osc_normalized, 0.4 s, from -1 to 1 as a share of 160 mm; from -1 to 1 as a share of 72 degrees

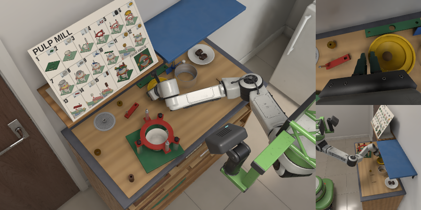R 1009 30 63, 57 -2 -82, -2 -100 0, 15. Base. Camera 341 601 1359, 39 -36 -85, -68 -74 0

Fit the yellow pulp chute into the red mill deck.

[0.004, 0.000, -0.008, 0.005, -0.004, 0.000, 1.00, 0.000, 0.000, 0.000]
